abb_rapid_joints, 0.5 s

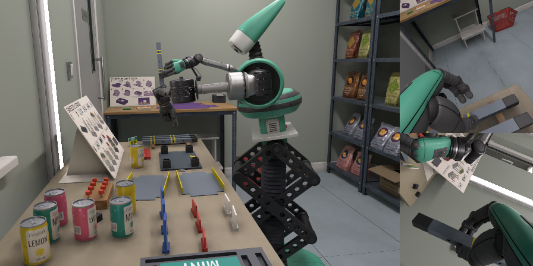R joints 64 91 -39 116 121 -33 -101, 552 -291 1154, 94 1 -34, -1 100 0, 15, tips 15 32 124, 23 61 125, 7 61 125, -10 43 56, -22 42 51. L joints 94 13 -93 79 110 -52 -10, 458 -152 905, -30 -7 -95, -28 96 1, 28, tips 15 -25 124, 23 -68 125, 6 -68 126, -10 -40 66, -22 -39 60. Torso joints 222. Base. Camera 105 1602 1229, 13 -97 -20, -99 -13 -2
T_ROB_R: MoveAbsJ [63.9,90.8,-38.8,116.3,121.1,-32.7,-101.0], vmax, fine, tool0;
T_ROB_R: g_MoveTo 14.7;
T_ROB_R: Set_thumb [15.3,31.7,124.2];
T_ROB_R: Set_index [23.4,61.1,125.3];
T_ROB_R: Set_middle [6.9,61.5,125.0];
T_ROB_R: Set_ring [-10.0,42.8,55.9];
T_ROB_R: Set_little [-21.8,42.1,50.8];
T_ROB_L: MoveAbsJ [94.3,12.7,-92.7,79.4,110.0,-52.0,-9.8], vmax, fine, tool0;
T_ROB_L: g_MoveTo 27.9;
T_ROB_L: Set_thumb [14.8,-25.3,124.4];
T_ROB_L: Set_index [23.4,-68.1,125.4];
T_ROB_L: Set_middle [5.8,-68.2,125.6];
T_ROB_L: Set_ring [-10.1,-40.4,66.2];
T_ROB_L: Set_little [-21.6,-39.1,59.7];
Set_torso [222.0];
Set_base [0.0,0.0,0.0];

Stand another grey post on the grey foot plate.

T_ROB_R: MoveAbsJ [63.9,90.5,-38.8,115.6,121.8,-31.3,-103.1], vmax, fine, tool0;
T_ROB_R: g_MoveTo 0.1;
T_ROB_R: Set_thumb [17.2,52.6,116.9];
T_ROB_R: Set_index [21.7,50.7,121.9];
T_ROB_R: Set_middle [6.1,51.9,120.8];
T_ROB_R: Set_ring [-10.1,43.1,55.8];
T_ROB_R: Set_little [-21.3,41.6,51.2];
T_ROB_L: MoveAbsJ [94.0,12.0,-93.5,78.3,111.6,-50.7,-11.7], vmax, fine, tool0;
T_ROB_L: g_MoveTo 28.3;
T_ROB_L: Set_thumb [14.8,-25.0,124.5];
T_ROB_L: Set_index [23.4,-68.3,125.5];
T_ROB_L: Set_middle [5.8,-68.4,125.7];
T_ROB_L: Set_ring [-10.1,-40.5,66.2];
T_ROB_L: Set_little [-21.3,-39.1,59.8];
Set_torso [221.2];
Set_base [0.0,-0.1,0.0];
